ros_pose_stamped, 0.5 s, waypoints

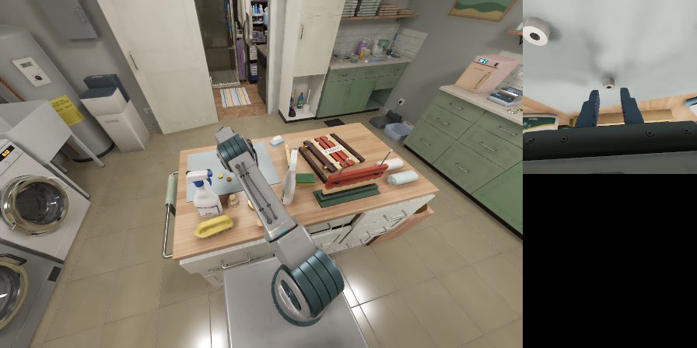R 698 6 41, -13 -58 -80, 97 -22 0, 29. Base. Head -14 48. Camera 0 131 726, 65 -16 -74, -24 -97 0
pose: {position: {x: 0.6982, y: 0.0056, z: 0.0407}, orientation: {x: 0.742, y: 0.591, z: -0.246, w: 0.197}}
gripper: {position: 0.0286}
base: {forward: 0.0000, left: 0.0000, turn_left: 0.000}
head: {pan: -0.245, tilt: 0.838}

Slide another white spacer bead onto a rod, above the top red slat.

pose: {position: {x: 0.6971, y: 0.0018, z: 0.0250}, orientation: {x: 0.743, y: 0.594, z: -0.240, w: 0.193}}
base: {forward: 0.0002, left: 0.0000, turn_left: 0.000}
head: {pan: -0.249, tilt: 0.837}
